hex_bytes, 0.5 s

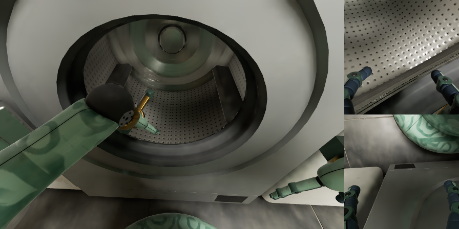R 207 256 74, 0 100 -1, -100 0 5, 83, tips 0 -50 96, 0 49 97. L -68 298 258, 12 84 54, 80 23 -55, 62, tips 0 36 97, 0 -36 97. Head 3 46. Camera 654, 0 72 70, 100 0 0

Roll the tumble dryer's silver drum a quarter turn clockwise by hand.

80080080080080080000080080080080080080097C5AD90CBBC8A5A44428800800800800800800800800
